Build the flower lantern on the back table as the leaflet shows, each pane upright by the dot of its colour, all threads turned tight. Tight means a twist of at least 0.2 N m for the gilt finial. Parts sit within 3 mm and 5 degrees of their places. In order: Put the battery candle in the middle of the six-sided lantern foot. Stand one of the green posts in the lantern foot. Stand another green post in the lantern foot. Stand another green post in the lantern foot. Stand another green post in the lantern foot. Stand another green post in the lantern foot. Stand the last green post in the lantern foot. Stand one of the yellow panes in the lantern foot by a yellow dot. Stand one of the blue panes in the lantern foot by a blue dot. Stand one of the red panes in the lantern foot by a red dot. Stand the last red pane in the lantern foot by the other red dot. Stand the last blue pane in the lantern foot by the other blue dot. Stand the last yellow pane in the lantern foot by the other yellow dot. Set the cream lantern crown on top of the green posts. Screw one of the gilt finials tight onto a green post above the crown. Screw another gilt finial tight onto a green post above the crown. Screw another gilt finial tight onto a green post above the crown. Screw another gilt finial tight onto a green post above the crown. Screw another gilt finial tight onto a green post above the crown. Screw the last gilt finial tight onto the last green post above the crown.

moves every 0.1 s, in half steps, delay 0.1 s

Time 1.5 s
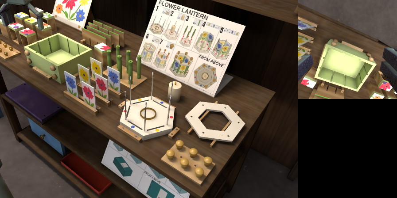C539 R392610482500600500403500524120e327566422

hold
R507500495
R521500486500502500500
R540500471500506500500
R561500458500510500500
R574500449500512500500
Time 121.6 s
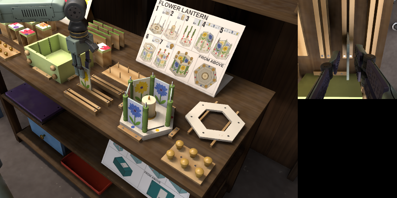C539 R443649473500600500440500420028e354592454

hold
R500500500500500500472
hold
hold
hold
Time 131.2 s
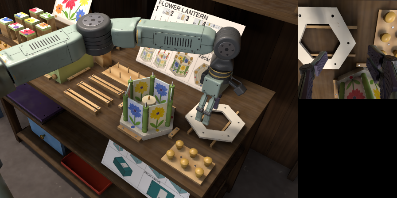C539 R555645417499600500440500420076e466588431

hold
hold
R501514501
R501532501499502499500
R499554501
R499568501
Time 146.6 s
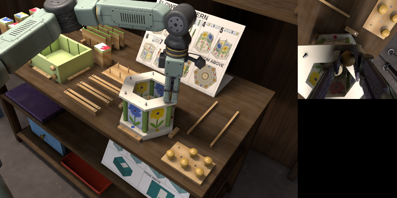C539 R523633423500600500472500404023e439583452

R499502499500618500500
R499502499500618500500
R499502499500618500500
R499502499500620500500
R497502500500622500500
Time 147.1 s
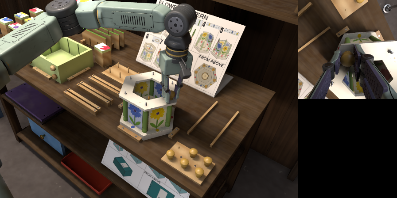C539 R523633422500600500402500479023e440586453

R497502500500622500500
R497502500500618500500e497490500
R497502500500622500500
R499502501500620500500
R499502501500620500500
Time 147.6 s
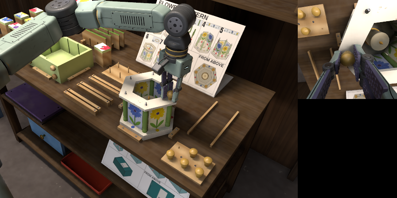C539 R523633422500600500437500578023e439586453

R499502501500620500500
R499502501500610500500
R499502501500570500500
R499502501500526500500
hold
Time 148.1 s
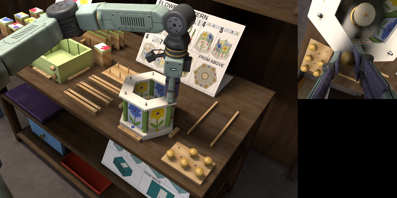C539 R523633422500600500519500598023e440588453

hold
R499502501500498500510
R499502501500498500509
hold
R500500500
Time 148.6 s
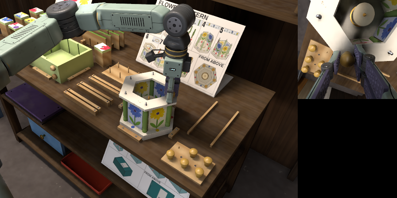C539 R523633423500600500519500598026e439589453

R501500499500492500500
R501500499500452500500
R500500500500406500500
R500498500500384500500
R500498500500380500500
